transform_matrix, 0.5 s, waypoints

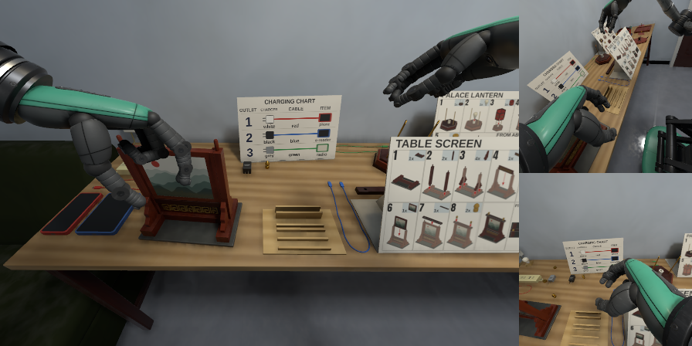R 486 -237 1182, 17 61 -77, 97 -25 1, 28, tips 15 25 125, 24 68 126, 6 68 125, -10 41 66, -22 39 59. L 333 128 1114, -24 -30 -93, -67 74 -6, 42, tips 15 -19 124, 24 -76 126, 6 -75 125, -10 -40 66, -22 -39 59. Base. Head 0 30. Camera 160 0 1276, 78 0 -63, 0 -100 0
right matrix: 0.189 0.968 0.165 0.486 0.748 -0.251 0.615 -0.237 0.636 0.007 -0.771 1.182; gripper: 0.028; thumb: 0.015 0.025 0.125; index: 0.024 0.068 0.126; middle: 0.006 0.068 0.125; ring: -0.010 0.041 0.066; little: -0.022 0.039 0.059
left matrix: -0.701 -0.673 -0.237 0.333 -0.608 0.737 -0.296 0.128 0.373 -0.063 -0.926 1.114; gripper: 0.042; thumb: 0.015 -0.019 0.124; index: 0.024 -0.076 0.126; middle: 0.006 -0.075 0.125; ring: -0.010 -0.040 0.066; little: -0.022 -0.039 0.059
base: 0.000 0.000 0.000
head: -0.001 0.524

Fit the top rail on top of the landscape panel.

right matrix: 0.187 0.968 0.169 0.488 0.752 -0.251 0.610 -0.236 0.632 0.013 -0.775 1.182; gripper: 0.029
left matrix: -0.701 -0.673 -0.236 0.334 -0.607 0.737 -0.297 0.128 0.374 -0.065 -0.925 1.113; thumb: 0.015 -0.018 0.124; little: -0.021 -0.039 0.059
base: 0.066 -0.142 0.005
